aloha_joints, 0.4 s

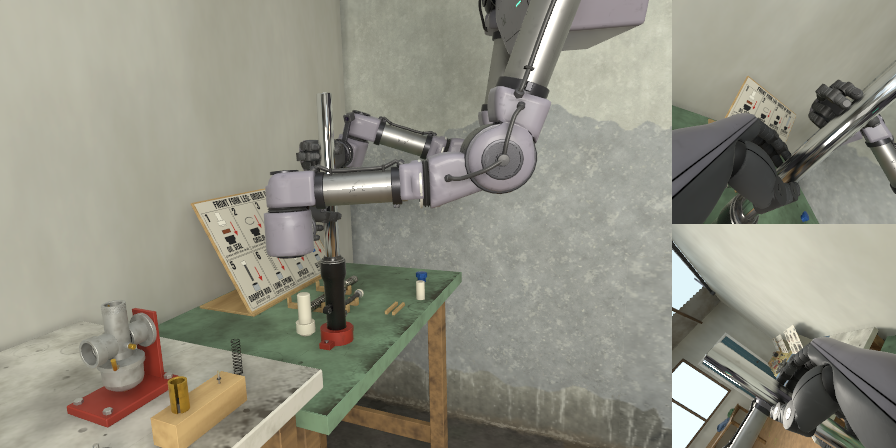R joints 2 0 108 84 -76 21, 428 -9 389, -37 93 0, 93 37 -1, 22, tips 13 28 124, 22 65 125, 5 65 125, -12 42 56, -28 39 51. L joints 13 -1 75 84 -87 -7, 430 4 263, -56 -82 -14, -82 57 -3, 28, tips 15 -25 124, 22 -68 126, 5 -68 126, -12 -65 121, -31 -62 109. Torso joints 598. Base. Camera 276 940 415, 14 -97 -18, -99 -13 -6
[0.232, -0.010, 1.315, 1.471, -1.515, -0.126, 0.29, 0.015, -0.025, 0.124, 0.022, -0.068, 0.126, 0.005, -0.068, 0.126, -0.012, -0.065, 0.121, -0.031, -0.062, 0.109, 0.034, -0.003, 1.886, 1.468, -1.327, 0.367, 0.23, 0.013, 0.028, 0.124, 0.022, 0.065, 0.125, 0.005, 0.065, 0.125, -0.012, 0.042, 0.056, -0.028, 0.039, 0.051, 0.598, 0.000, 0.000, 0.000]

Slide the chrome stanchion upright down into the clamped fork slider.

[0.233, -0.009, 1.311, 1.470, -1.515, -0.127, 0.50, 0.015, -0.015, 0.124, 0.023, -0.079, 0.126, 0.005, -0.079, 0.125, -0.013, -0.078, 0.122, -0.035, -0.078, 0.109, 0.037, -0.004, 1.887, 1.472, -1.326, 0.364, 0.07, 0.023, 0.080, 0.090, 0.019, 0.033, 0.110, 0.005, 0.037, 0.109, -0.011, 0.041, 0.057, -0.027, 0.039, 0.051, 0.599, 0.000, 0.000, 0.000]
